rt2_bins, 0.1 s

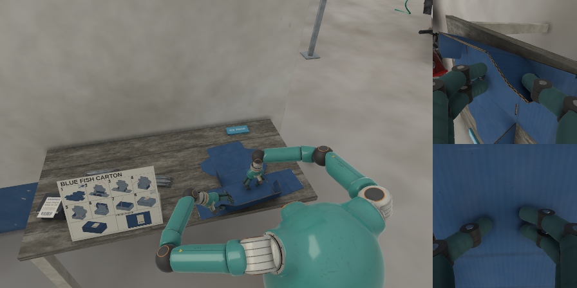R 521 -38 18, 1 0 -100, 1 100 0, 32, tips 0 -24 144, 12 24 145, -12 26 146. L 425 165 80, -2 -76 -65, 3 65 -76, 40, tips 0 29 146, 12 -28 146, -12 -27 146. Base. Camera -284 518 1236, 67 -28 -69, -37 -93 2

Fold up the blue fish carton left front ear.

0 128 128 128 128 128 128 179 128 128 128 128 128 128 128 128 128 136 121 127 128 128 128 175 128 128 128 128 128 128 128 128 128 128 128 128
